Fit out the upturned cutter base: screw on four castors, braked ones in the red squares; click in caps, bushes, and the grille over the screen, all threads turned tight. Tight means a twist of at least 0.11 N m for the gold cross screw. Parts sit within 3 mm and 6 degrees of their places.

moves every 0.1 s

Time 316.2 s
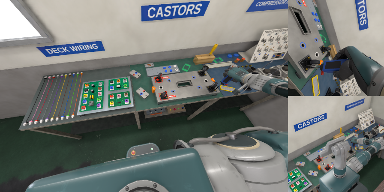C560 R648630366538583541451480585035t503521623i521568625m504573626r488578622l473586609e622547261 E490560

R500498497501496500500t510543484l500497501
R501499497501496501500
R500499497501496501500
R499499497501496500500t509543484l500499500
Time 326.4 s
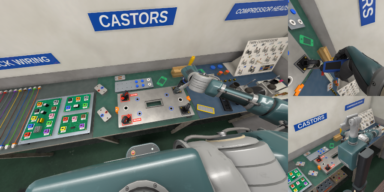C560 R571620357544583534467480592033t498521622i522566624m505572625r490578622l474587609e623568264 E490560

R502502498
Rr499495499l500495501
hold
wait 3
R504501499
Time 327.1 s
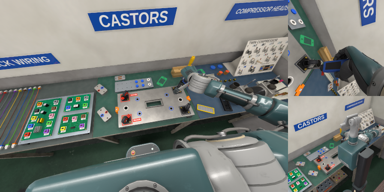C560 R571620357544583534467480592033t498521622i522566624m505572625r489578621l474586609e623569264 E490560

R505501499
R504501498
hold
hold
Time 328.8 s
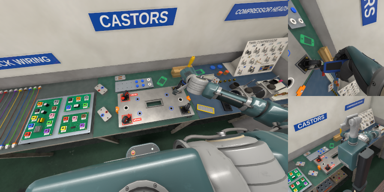C560 R572623359545582536467478592032t494521621i522564623m505572625r489579621l474588609e623572265 E490560

hold
R503512496t523543485m499487497r499494499l499496501
hold
hold
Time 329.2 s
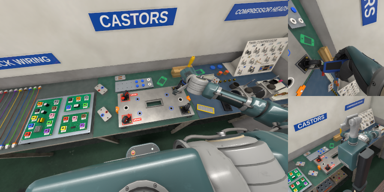C560 R572623359545582536467478592033t497521622i521565624m504572625r488579621l473587609e623572265 E490560

R503513498
R503513498
hold
R503513497
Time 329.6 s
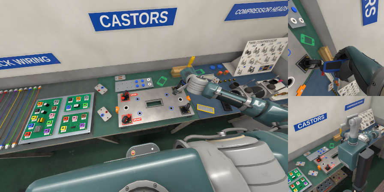C560 R572624359545582535467479592033t498521622i521566624m504572625r488579621l472587609e622573265 E490560

hold
R503514497
hold
hold
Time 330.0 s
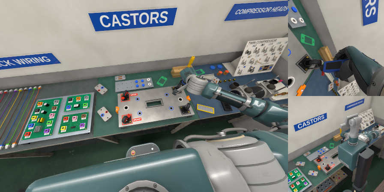C560 R572624359545582535467479592033t498521622i521566624m504572625r488579621l472587609e622573265 E490560

hold
R503514498
hold
hold
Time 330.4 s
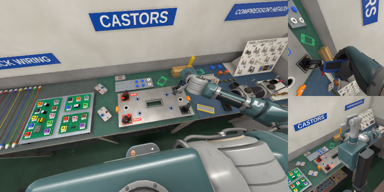C560 R572624359545582535467479592033t498521622i521566624m504573625r488579621l472587609e622573265 E490560

hold
hold
hold
hold
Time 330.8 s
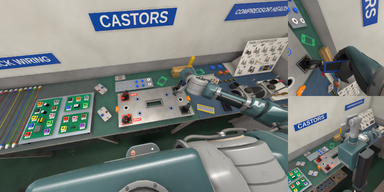C560 R571624359545582537465478591033t495520621i521564623m504572625r489579621l473588609e622573265 E490560

hold
R504509496498502502500
R504507496498501502500
R504503496499500502500
R504499496499498502500
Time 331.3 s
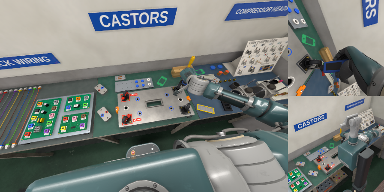C560 R572624358544582537463479591033t496520621i522564624m504572625r489579621l474588609e623570264 E490560

R504497496499496501500
R504496495500495501500
R503496495501495501500
R502496496501496501500t517544484i498483494r499495500l499498500
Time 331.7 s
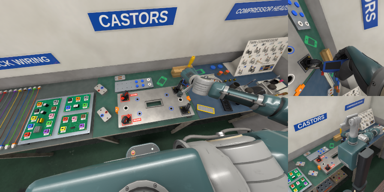C560 R572623357540583539456480587034t500520622i522566624m504572626r489578621l474586609e625562262 E490560

R502497497501496501500
R502497497501496501500t514544484m500486495
R502497497501496500500
R502497497501496500500t512544484i499481493r500495499l500499500
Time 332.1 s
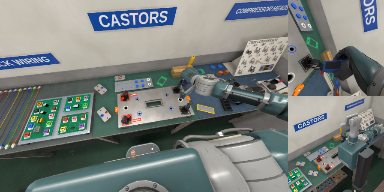C560 R572623357537583541450480584034t501520622i521567625m504572626r488578622l473584609e625556262 E490560

R503498497501496500500
R504501496501496501500t510543484i499479492l500497500
R504500497501495501500
R504500496501495500500
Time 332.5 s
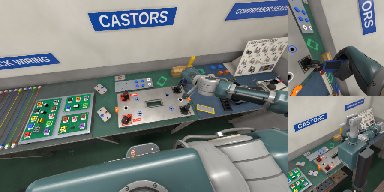C560 R572622357534583545445479581034t501520623i521567625m504572626r488577622l473582609e625551262 E490560

R504500496500495500500t509543484r501495499l500497500
R504500495500496500500
R504499496500496500500t508543484
hold
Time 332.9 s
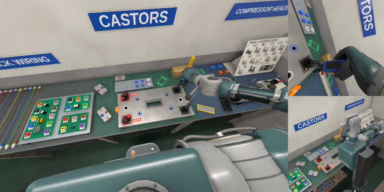C560 R572622357531583547440479577034t500520622i520567624m504572626r488577621l473582609e625547262 E490560

hold
Rt508542484i500480493l500496501
hold
hold
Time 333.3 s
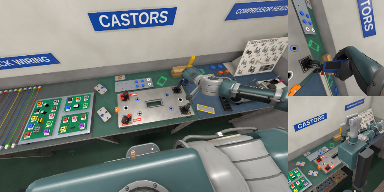C560 R572622357531583547439479577034t499520622i521566624m504572626r488578621l474582609e625546262 E490560

R503497497t507542484i499481493l500497500
R503493497
R503485497
R503479497t508542485i499483493l499495501
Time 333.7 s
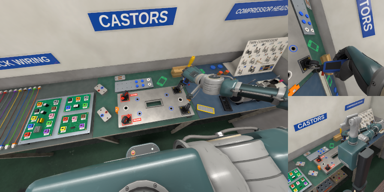C560 R572619357531583547439479577033t497520622i522565624m504572625r489578621l474583608e625543262 E490560

R502472498
R501469499500501500500
R496471502501504500500
R492477505502507500500
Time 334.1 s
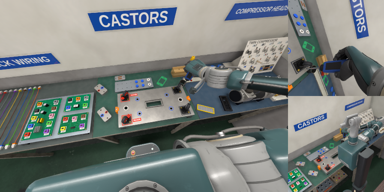C560 R571607358532583546441479578033t497520622i522565624m504572625r489578621l474583609e624535262 E490560

R490486507502510499500
R492493507501511499500e498606504
R492499504500510500500e485607509
R486499507501509500500e473591521
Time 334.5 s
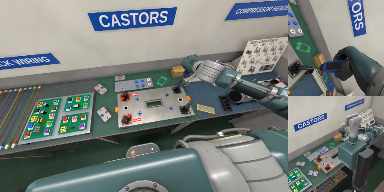C560 R567604361538583542453479586033t497520622i522565624m504571625r489578621l474583609e624565263 E490560

R482504510502511499500e464580531
R482510511502511499500e463561533
R487517508501509499500e469543524
R494523504501506500500e479528512
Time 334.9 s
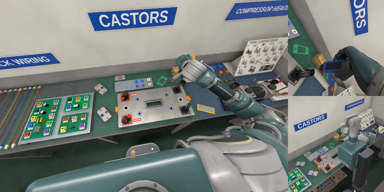C560 R560608365544582536465478591033t497520622i522565624m504572625r489578621l474583609e612589272 E490560

R500527500
R502527498
R502523498
R501517499
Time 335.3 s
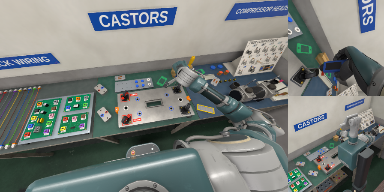C560 R559618365545582536467478592033t497520622i522565624m504571625r489578621l474583609e610594270 E490560

R502510499
R502505499
hold
hold
